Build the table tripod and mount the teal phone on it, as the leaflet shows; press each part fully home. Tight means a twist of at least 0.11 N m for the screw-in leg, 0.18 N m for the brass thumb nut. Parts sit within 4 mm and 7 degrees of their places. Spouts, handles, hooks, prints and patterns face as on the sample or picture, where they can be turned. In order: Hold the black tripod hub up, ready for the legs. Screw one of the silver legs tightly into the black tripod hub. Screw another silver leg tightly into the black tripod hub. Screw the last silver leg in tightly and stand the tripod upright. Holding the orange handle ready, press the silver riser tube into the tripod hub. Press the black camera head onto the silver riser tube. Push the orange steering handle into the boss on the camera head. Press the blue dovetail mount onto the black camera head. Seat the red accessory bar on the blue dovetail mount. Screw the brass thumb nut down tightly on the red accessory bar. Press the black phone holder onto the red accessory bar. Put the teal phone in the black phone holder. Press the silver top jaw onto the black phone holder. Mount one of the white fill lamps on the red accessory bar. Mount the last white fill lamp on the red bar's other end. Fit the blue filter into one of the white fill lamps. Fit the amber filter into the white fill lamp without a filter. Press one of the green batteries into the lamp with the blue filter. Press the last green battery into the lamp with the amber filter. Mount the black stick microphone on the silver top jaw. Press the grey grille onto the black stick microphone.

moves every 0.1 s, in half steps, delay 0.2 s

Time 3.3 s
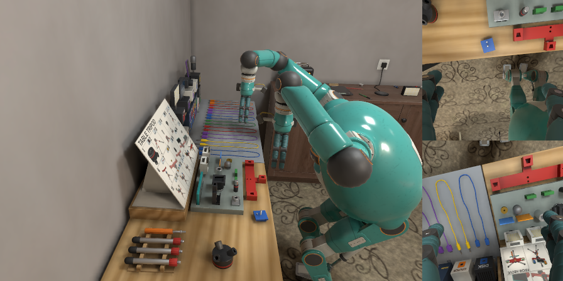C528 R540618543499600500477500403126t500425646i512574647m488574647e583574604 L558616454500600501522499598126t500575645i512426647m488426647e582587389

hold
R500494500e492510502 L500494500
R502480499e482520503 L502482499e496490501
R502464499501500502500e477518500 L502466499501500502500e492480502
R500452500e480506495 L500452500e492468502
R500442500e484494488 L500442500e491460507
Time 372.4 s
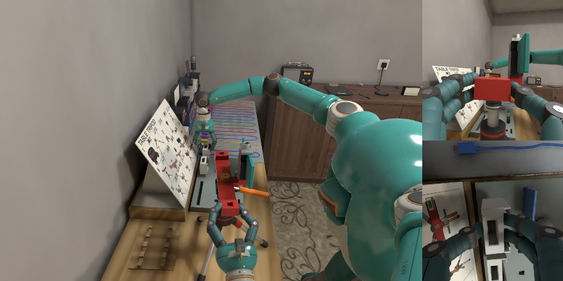C528 R495656535505600499600495492017t500483644i512517646m488517646e566582534 L515616385490467594599501510035t500527645i512474646m488475646e555586286

R508414440e507458496 L498500501499498498500
R510420431499498498500 L499500502499498496500
R510424426499496498500
R512430424
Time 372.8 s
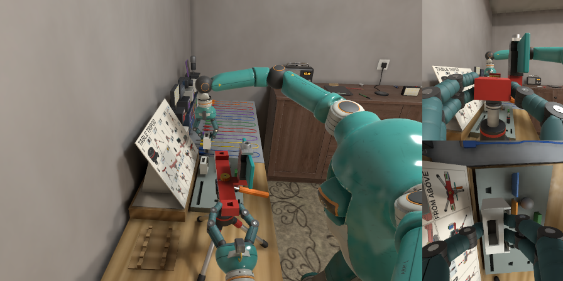C528 R497637526504600499600496493017t500483644i512517646m488517646e569574534 L514616385490467594599500511035t500527645i512474646m488475646e555585286

R511428422500496500500 L499502502
R511430420500496500500
R512432418499496498500
R512434418499496498500
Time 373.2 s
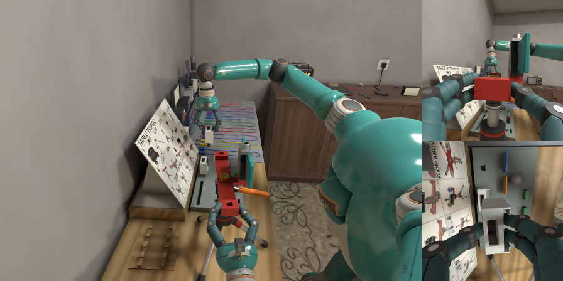C528 R499621510504600500600496496017t500483644i512517646m488517646e568567532 L514616385489467594599499511035t500527645i512474646m488475646e555585287

R512438418499496498500e483466469
R512438418500496500500
R511438416500496500500
R511436416
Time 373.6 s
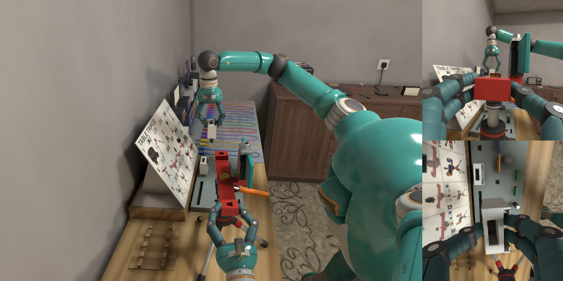C528 R502607492505600500600495499017t500483644i512517646m488517646e565561526 L514616385489467594599499511035t500527645i512474646m488475646e555585286

R511440414499496498500
R513440413
R513442413500496500500
R513444413498496501500
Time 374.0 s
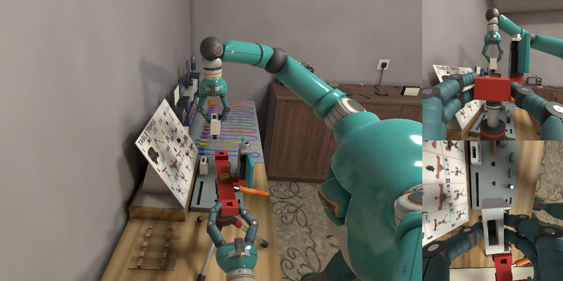C528 R505594473505600501600495501017t500483644i512517646m488517646e560554518 L514616385489467594599499511035t500527645i512474646m488475646e555586286

R512446411e486456437
R512450411499498498500e492448429
R512462418
R509488435
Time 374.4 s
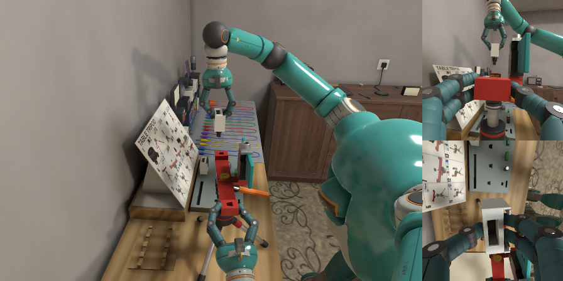C528 R508582454505600500600495504017t500483644i512517646m488517646e555547505 L514616385489467594599499511035t500527645i512474646m488475646e555586286

R505508459
R501522483
R501524496
hold
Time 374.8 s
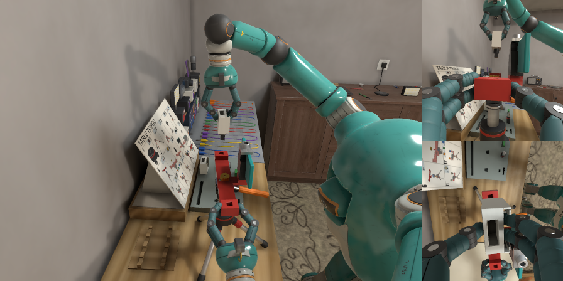C528 R510578440506600501600494504017t500483644i512517646m488517646e553542495 L514616385489467594599499511035t500527645i512474646m488475646e555586286

hold
R499500502
hold
hold
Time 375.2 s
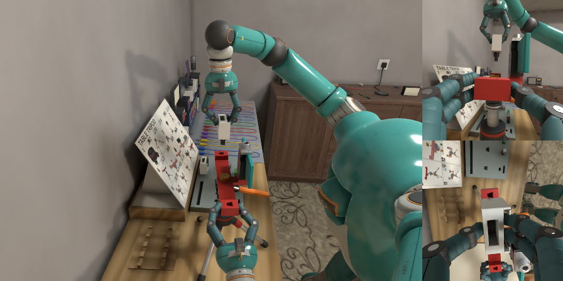C528 R510581439506600501600494505017t500483644i512517646m488517646e552543496 L514616385489467594599499511035t500527645i512474646m488475646e555585286

hold
hold
R499500502
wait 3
R498514507t500531483m500473487
R497528511499498498500
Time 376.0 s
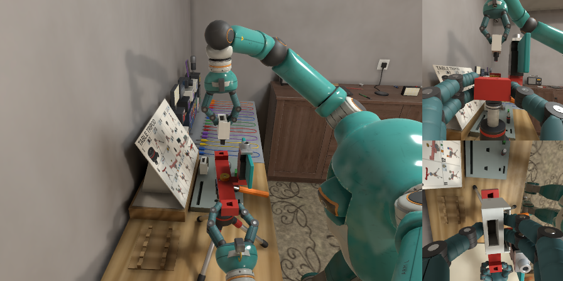C528 R510581440506600500600494505017t500483644i512517646m488517646e552543496 L514616385489467594599499511035t500527645i512474646m488475646e555585286

R497536518
R497534519501498496500
R499530517
R497526513
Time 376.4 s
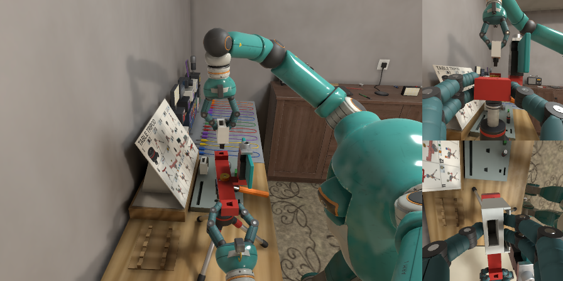C528 R510586442507600500600493505017t500483644i512517646m488517646e552545498 L514616385489467594599499511035t500527645i512474646m488475646e555585286

R498522507499500498500
R499518502
R500514500
R500514500
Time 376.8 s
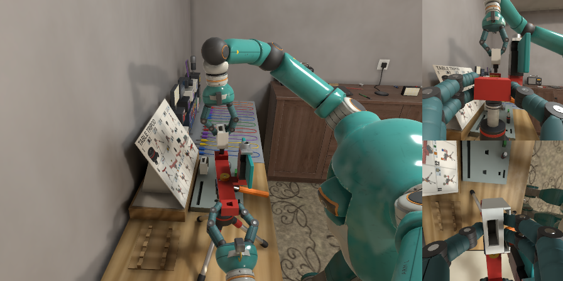C528 R509592445509600501599491506017t500483644i512517646m488517646e551548501 L514616385489467594599499511035t500527645i512474646m488475646e555585286

R500516500
R500520500
hold
hold
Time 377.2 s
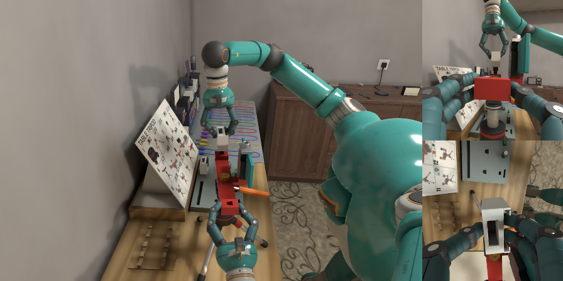C528 R509594444509600500599491506017t500483644i512517646m488517646e551549501 L514616385490467594599500511035t500527645i512474646m488475646e555585286

hold
R498514501 L500506500
R498518501 L500508500
R501522502 L500510500
R501522502
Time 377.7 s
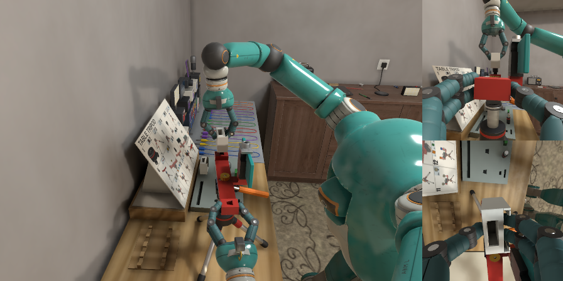C528 R509595445508600501599492506017t500483644i512517646m488517646e551549502 L514616385490467594599500511035t500527645i512474646m488475646e555585286

L498510501
R500512500
hold
L498510501499498496500
hold
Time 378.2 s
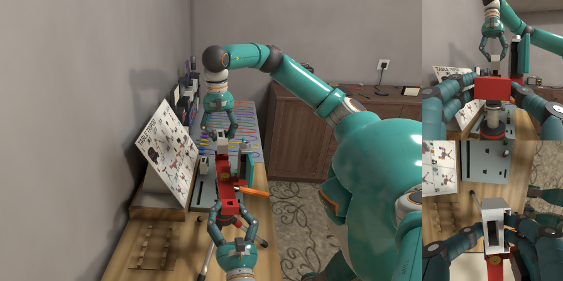C528 R509596445508600500599492506017t500483644i512517646m488517646e551550502 L514616385490466594599500511035t500527645i512474646m488475646e555586287

hold
R500502500 L498506501
R500496500e503492497 L498504501
R500496500
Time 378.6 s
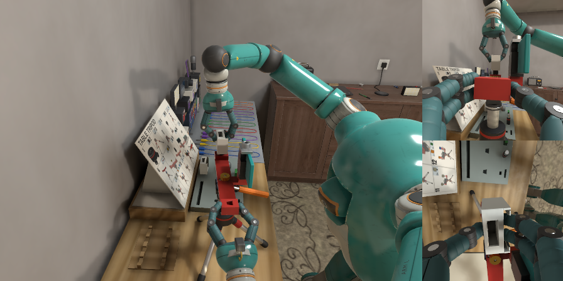C528 R509596445508600500599492506017t500483644i512517646m488517646e551550502 L514616385489466594599499511035t500527645i512474646m488475646e555586286

Rt500524489i500479491m500479491 L500502500
Rt500508497i500493498m500492498
Rt500499500i500501500m500501500
Rt500498500i500502500m500502500
Rt500498500i500503500m500503500
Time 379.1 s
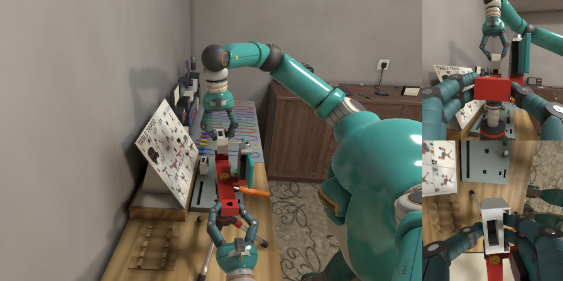C528 R509596445509600501599491506019t500482644i512518646m488518646e551549502 L514616385489467594599499511035t500527645i512474646m488475646e555586286

Rt500497500i500504500m500504500
Rt500492500i500508500m500508500
Rt500491500
Rt500494500
hold
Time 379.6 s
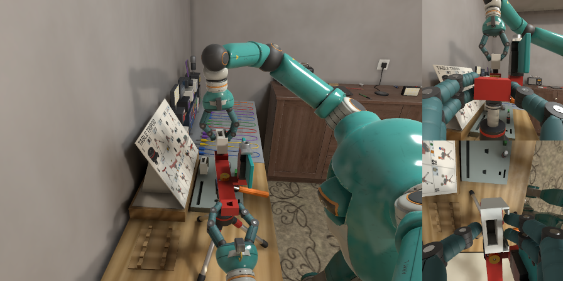C528 R510595445509600501599491506032t500475645i512524646m488524646e551549502 L514616385489467594599499511035t500527645i512474646m488475646e555585286

hold
Rt500500501
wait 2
R498480501
R497462505i500501500
R492454529
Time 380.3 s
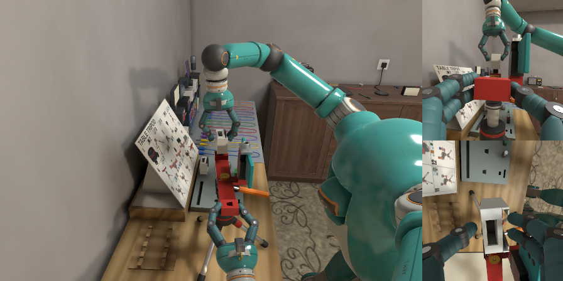C528 R509595445509600501599491506039t500471646i512527646m488527646e551549502 L514616385489467594599499511035t500527645i512474646m488475646e555585286

R486462560
R478488585500502500500
R475520596501504502500
R475542596501504502500
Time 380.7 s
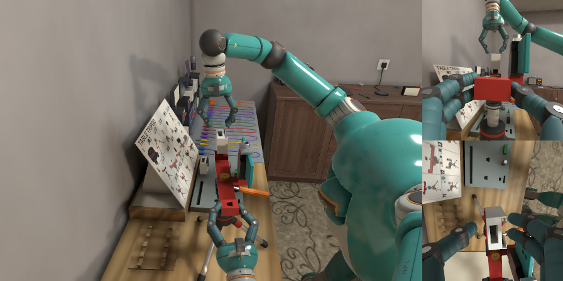C528 R507586453509600500599491506040t500471646i512528646m488527646e553547503 L514616385489467594599499511035t500527645i512474646m488475646e555585286

R478554591501504502500e522526550
R479562587501506502500
R480568583
R481572578501504502500
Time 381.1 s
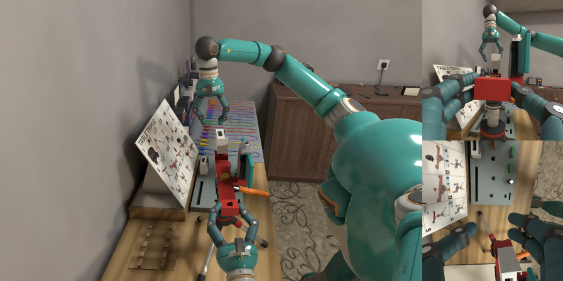C528 R502596473508600500600492503040t500471646i512528646m488527646e558552514 L514616385489467594599499511035t500527645i512474646m488475646e555586286

R481576574501506502500
R484580569501506502500
R484584567
R485586565501504502500
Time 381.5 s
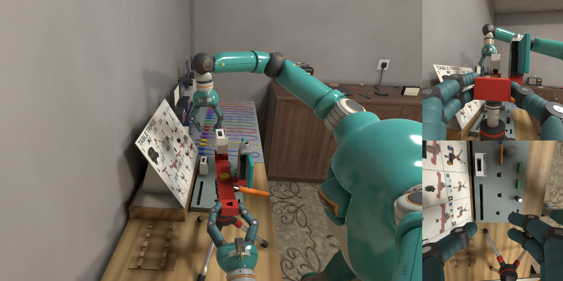C528 R498611490507600500600493498040t500471646i512528646m488527646e561560522 L514616385489467594599499511035t500527645i512474646m488475646e556586286

R484588561501506502500e507528517
R485590558501506502500
R488592553
R490592546500502500500
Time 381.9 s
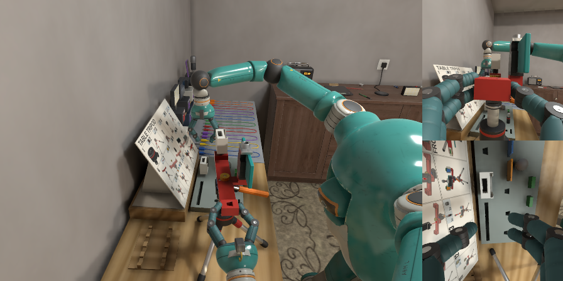C528 R495630503506600500600494495040t500471646i512528646m488527646e562567527 L514616385489467594599499511035t500527645i512474646m488475646e556586286

R492588538501502502500
R496576522501502502500
R502564508
R502550499
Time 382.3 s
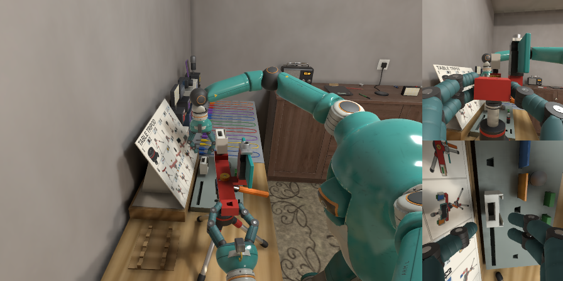C528 R493649512506600500600494493040t500471646i512528646m488527646e562575529 L514616385489467594599499511035t500527645i512474646m488475646e556586286

R502540499
R502534499
R502528499
R502516499
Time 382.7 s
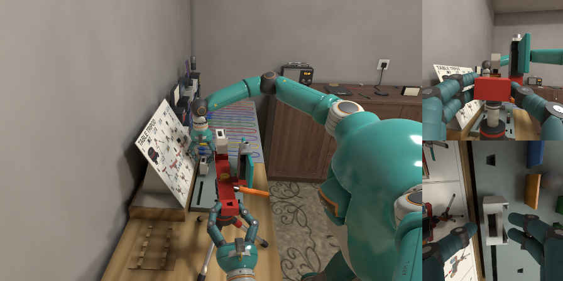C528 R493659513505600500600495493040t500471646i512528646m488527646e561580529 L514616385489467594599499511035t500527645i512474646m488475646e556586286

R500506500
hold
hold
R501500502498500501500
hold
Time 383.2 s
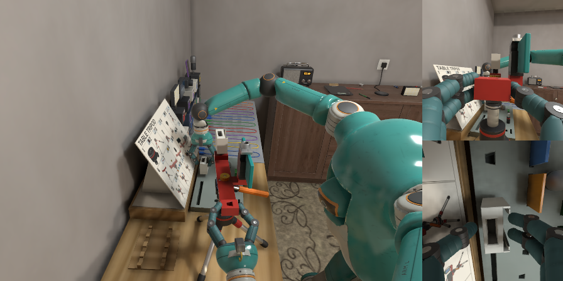C528 R493662513505600500600495493040t500471646i512528646m488527646e560582529 L514616385489467594599499511035t500527645i512474646m488475646e556586286

R501500502498500501500
hold
R501500502t500505500i500496501m500496501
hold
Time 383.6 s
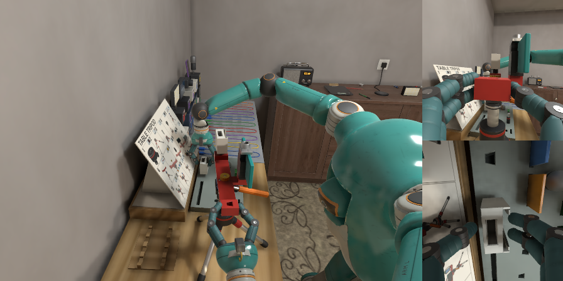C528 R494662513505600499600495493040t500471646i512528646m488527646e561582530 L514616385489467594599499511035t500527645i512474646m488475646e556586286

R500500500t500505500i500495500m500495500
Rt500505500i500494500m500494500
Rt500505500i500494500m500494500
Rt500505500i500495500m500495500
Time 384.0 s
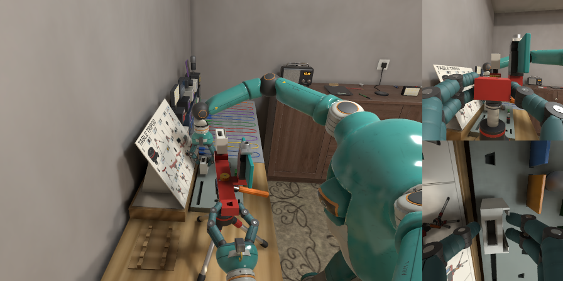C528 R494662513505600498600495493032t500475646i512525647m488524647e561582530 L514616385489467594599499511035t500527645i512474646m488475646e556586286

Rt500505500i500494500m500494500
Rt500501500i500494500m500494500
Rt500502499i500498499m500498499
Rt500515494i500490496m500489496
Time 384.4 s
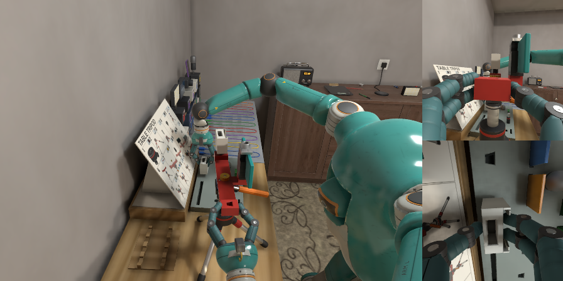C528 R494662513505600498600495493022t500480646i512520647m488519647e561582530 L514616385489467594599499511035t500527645i512474646m488475646e556586286

Rt500529486i500481491m500480491
Rt500537479i500473487m500473487
R500488500t500535479m500473486
R500468500i500472487m500472486
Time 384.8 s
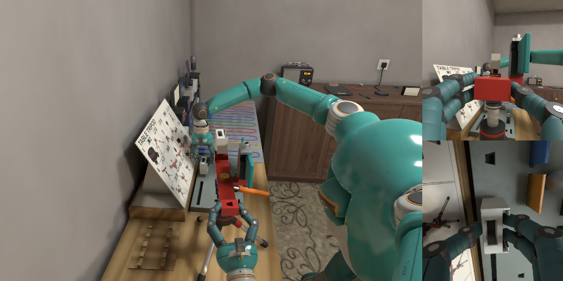C528 R494662513505600498600495493018t500482645i512517647m488517647e561582530 L514616385489467594599499511035t500527645i512474646m488475646e556586286

R500442500t500534480
R499416498e513458501
R498400494
R499392490
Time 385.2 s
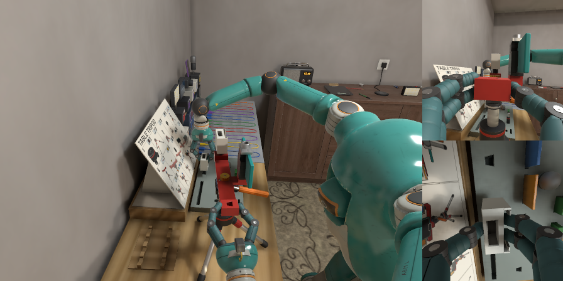C528 R494656513505600498600495493017t500483645i512517646m488517647e562579530 L514616385489467594599499511035t500527645i512474646m488475646e556586286

R500394485500498500500
R502394479
R503396472
R503394466499498498500
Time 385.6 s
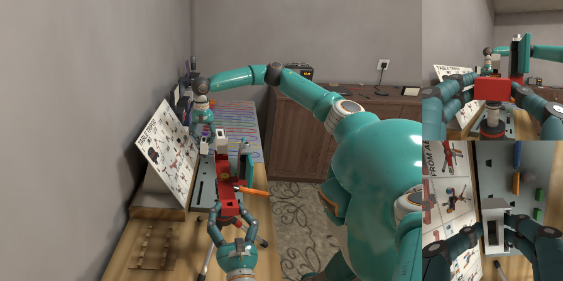C528 R494633511504600498600496494017t500483645i512517646m488517647e564570530 L514616385489467594599499511035t500527645i512474646m488475646e556586286

R503398460
R506402455502498499500e492458473
R506406448502498499500e491458469
R508410440500496500500e488460466
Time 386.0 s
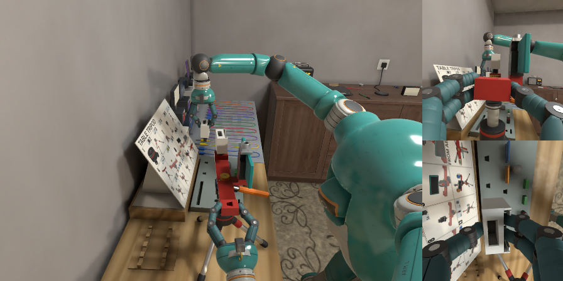C528 R495611504505600498600495495017t500483645i512517646m488517647e564563526 L514616385489467594599499511035t500527645i512474646m488475646e556586286

R508416433e485464463
R509420429499498498500e484464457
R510424424499498498500e482462451
R510430418500496500500e489452445
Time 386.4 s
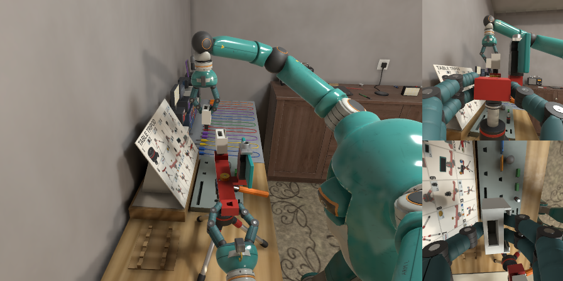C528 R497591491505600499600495497017t500483645i512517646m488517647e561554519 L514616385489467594599499511035t500527645i512474646m488475646e555586286

R511436414e490452443
R512442409500498500500
R513450405499498498500
R514456403
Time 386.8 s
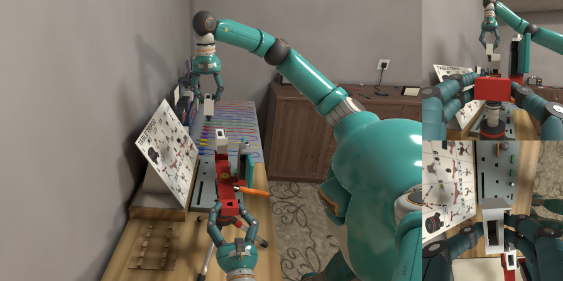C528 R500576474505600499600495499017t500483645i512517646m488517647e558544508 L514616385489467594599499511035t500527645i512474646m488475646e555586286

R515462398500498500500
R514468396500496500500
R514476396
R514484394500498500500
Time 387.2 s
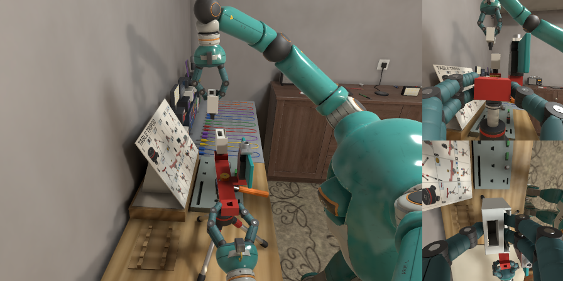C528 R503566453505600500600495500017t500483645i512517646m488517647e555539493 L514616385489467594599499511035t500527645i512474646m488475646e555586286

R515490392
R515496392498498501500e497490418
R515502392498496501500e499494417
R514508394e499502415
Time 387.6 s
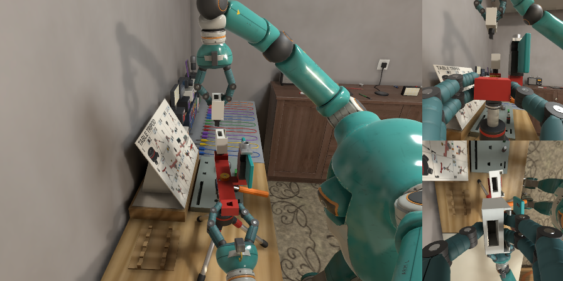C528 R506562430506600500600494502017t500483645i512517646m488517647e552536477 L514616385489467594599499511035t500527645i512474646m488475646e555586286

R516514394500498500500
R514524396
R515530398500498500500
R513536401
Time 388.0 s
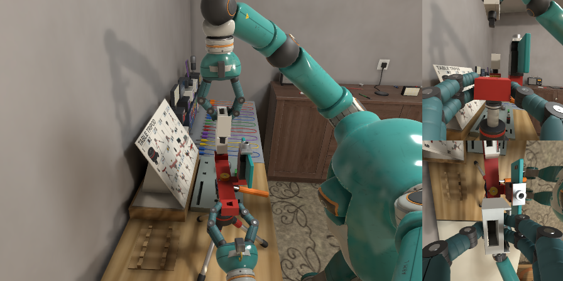C528 R510564407506600500600494504017t500483645i512517646m488517647e552536458 L514616385489467594599499511035t500527645i512474646m488475646e555586286

R511542416
R511550435
R506548461
R502542485
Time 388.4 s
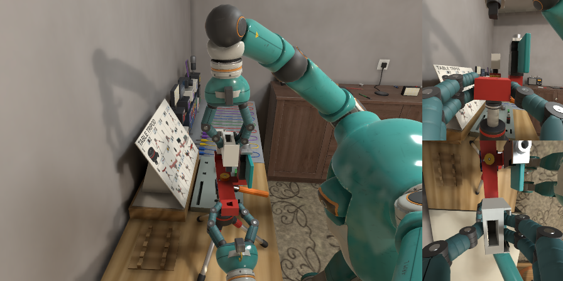C528 R513571386506600501600494505017t500483645i512517646m488517647e553542440 L514616385489467594599499511035t500527645i512474646m488475646e555586286

R499528498
R498512501t500533481i500472486m500471485
hold
R500500500
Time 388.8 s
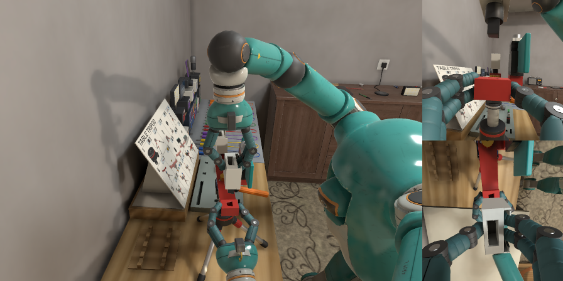C528 R513580381506600500600494505017t500483645i512517646m488517647e551544439 L514616385489467594599499511035t500527645i512474646m488475646e555586286

hold
hold
R500514506499498498500
R499528511
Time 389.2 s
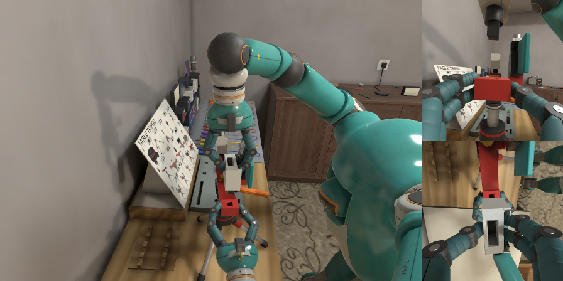C528 R513581381506600500600494505017t500483645i512517646m488517647e551544439 L514616385489467594599499511035t500527645i512474646m488475646e555586286

R499536517499498498500
R501534516499498498500
R502532514499498498500 Lt500465484i500527490m500529487
R501528510499498498500
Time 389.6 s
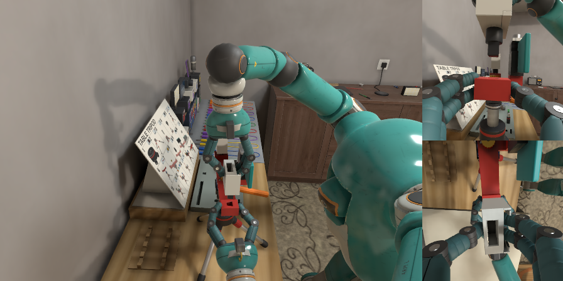C528 R513586383507600500600493506017t500483645i512517646m488517647e549545444 L514616385489467594599499511035t500527645i512474646m488475646e555586286

R500522506
R499516502
R498514501
R498514501
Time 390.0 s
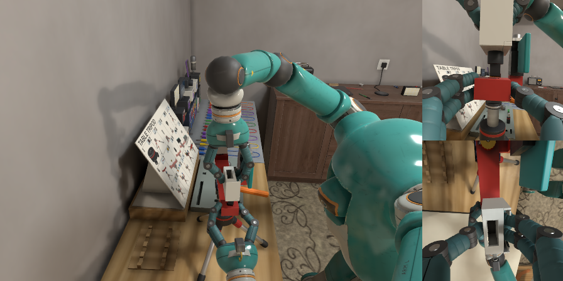C528 R514592385508600500599492508017t500483645i512517646m488517647e546547449 L514616385489467594599499511035t500527645i512474646m488475646e555586286

R500514500
R500516500
hold
R501510502
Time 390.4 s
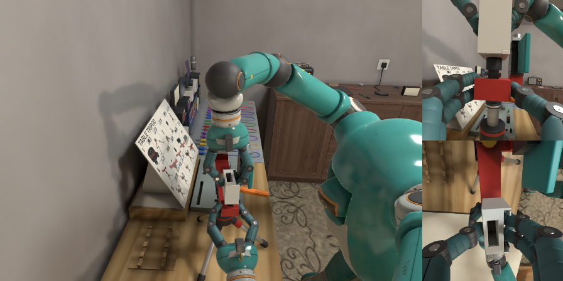C528 R513594385508600500599493507017t500483645i512517646m488517646e545547450 L514616385489467594599499511035t500527645i512474646m488475646e555586286

hold
hold
hold
R500512500 L497496505
R500516500 L498494507
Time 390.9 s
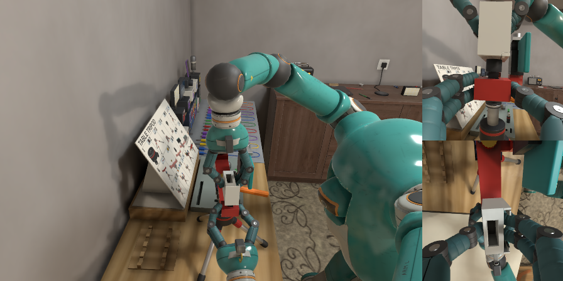C528 R513595385507600500599493507017t500483645i512517646m488517646e545548450 L514617385489467594599499512035t500527645i512474646m488475646e555586286

R501518502
R501518502 L497492505
R501516502
hold
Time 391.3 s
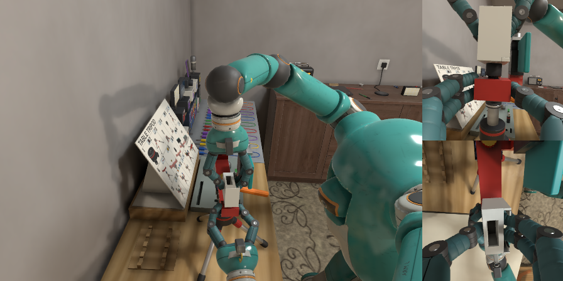C528 R513596385507600500599493507017t500483645i512517646m488517646e545548450 L514617385489467594599499512035t500527645i512474646m488475646e555586286

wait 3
R501500502 L497496505
R501494502 L497498505
R500494500 L499500504
Rt500526488i500478491m500478490
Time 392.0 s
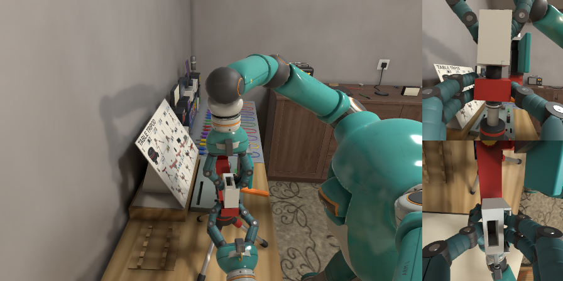C528 R513596385507600500599493507017t500483645i512517646m488517646e545548450 L514616385489467594599499511035t500527645i512474646m488475646e555586286

Rt500509497i500492498m500492498
Rt500499500i500501500m500501500
Rt500498500i500502500m500502500
R500500500t500497499i500503499m500503499
Rt500497499i500504499m500504499
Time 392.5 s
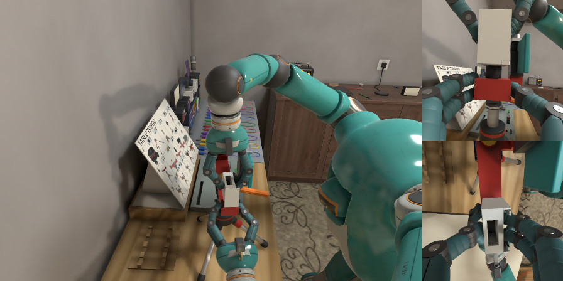C528 R513596385508600500599492507019t500481645i512518647m488518647e545548450 L514616385489467594599499511035t500527645i512474646m488475646e555586286

Rt500491500i500508500m500509500
hold
hold
Rt500498500
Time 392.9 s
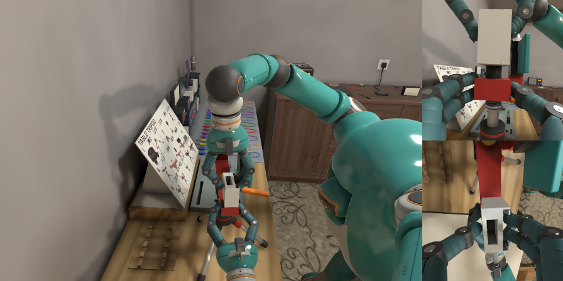C528 R514596385508600500599492508029t500477645i512522646m488522646e545548450 L514616385489467594599499511035t500527645i512474646m488475646e555586286

hold
Ri500501500
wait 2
R500478500
R500456506t500504500i500496500m500495500
R498440530t500511500i500488500m500488500e516470514
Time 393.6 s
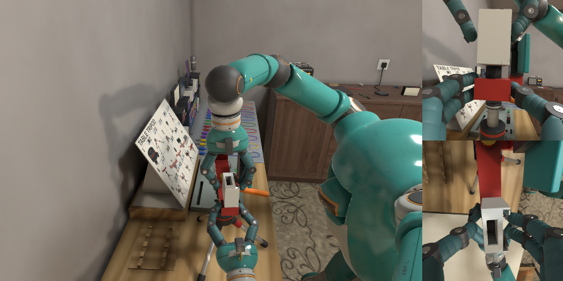C528 R514596385508600500599492507040t500471645i512528647m488528647e545548450 L514616385489467594599499511035t500527645i512474646m488475646e555586286

R498438559t500511500
R499446584t500508498i500493498m500493498
R499458598t500502500i500497500m500497500
R497470607500502500500t500506498i500494498m500494498
